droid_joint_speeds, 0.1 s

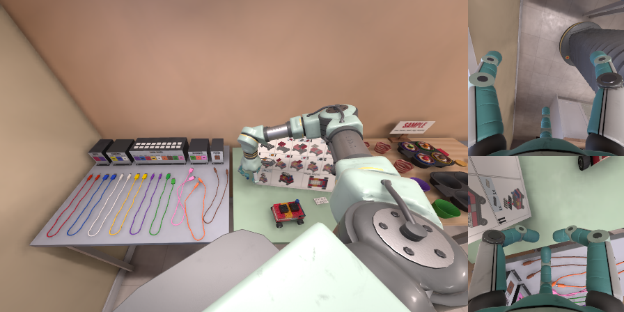R joints 82 55 -108 101 -126 88 99, 441 -353 117, -9 -9 -99, -24 97 -7, 25, tips 0 -20 132, 18 10 133, -18 10 133. L joints 128 86 -94 131 -127 151 -88, 269 408 429, 0 0 -100, 25 -97 0, 142, tips 0 82 147, 71 -41 147, -71 -41 147. Torso joints 466. Base. Head -31 45. Camera 94 -41 724, 60 -36 -71, -51 -86 0

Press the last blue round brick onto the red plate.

[-0.22, -0.44, 0.00, -0.98, 0.23, -0.13, -0.30, 0.82, 0.000, 0.000, 0.000, 0.000, 0.000, 0.000, 0.000, 0.000, 0.000, 0.00, 0.00, 0.01, 0.02, 0.01, 0.00, 0.01, 0.00, 0.000, 0.000, 0.000, 0.000, 0.000, 0.000, 0.000, 0.000, 0.000, 0.001, 0.000, 0.000, 0.00, 0.00, 0.00]
